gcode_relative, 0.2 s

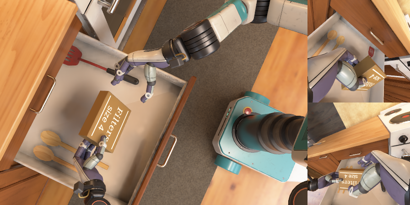R 549 126 916, 2 84 -54, 98 -12 -16, 73, tips 15 3 122, 21 91 122, 4 91 123, -12 91 119, -28 91 103. L 592 291 789, 6 -96 -27, -77 -22 59, 35, tips 15 -18 122, 21 -67 123, 4 -68 122, -12 -67 120, -28 -66 108. Camera 456 197 1671, 3 -9 -100, -90 -43 1

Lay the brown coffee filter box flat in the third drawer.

T1 G91 G1 X-39.4 Y-3.7 Z-16.2 A-1.5 B-0.1 C-4.6 S72.5
T1 M100 (thumb) -0.1 1.6 0.1
T2 G91 G1 X-1.7 Y-11.7 Z-19.2 A0.2 B8.1 C1.6 S20.1
